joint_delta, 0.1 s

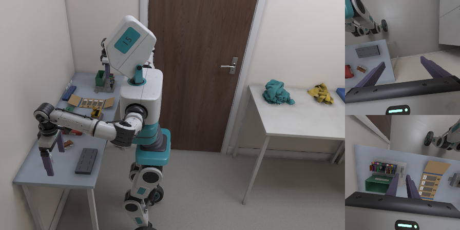R joints 112 92 -105 94 90 -97 1, 361 -561 139, 0 0 -100, -2 100 0, 26. L joints 5 118 8 95 120 -99 8, 351 488 313, 0 0 -100, -1 100 0, 128. Torso joints 379. Base. Camera -109 1358 1262, -2 -80 -60, -100 -4 7

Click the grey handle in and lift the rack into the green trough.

R489503494502498516498500 B500500500
